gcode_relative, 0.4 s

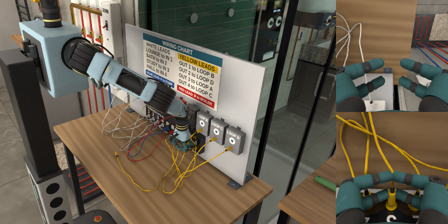R 478 -280 58, 7 0 -100, -7 100 0, 0, tips 19 -5 107, 19 6 106, -19 12 107, -19 -12 107. L 360 340 204, 4 0 -100, 0 100 0, 24, tips 19 20 109, 19 -20 109, -19 -20 109, -19 20 109. Base. Camera -267 -1089 884, 55 68 -49, 78 -62 1

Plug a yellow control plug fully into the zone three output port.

T1 G91 G1 X7.8 Y0.7 Z0.9
T2 G91 G1 X-0.8 Y0.3 Z0.2 A0.0 B0.0 C0.0 S23.8
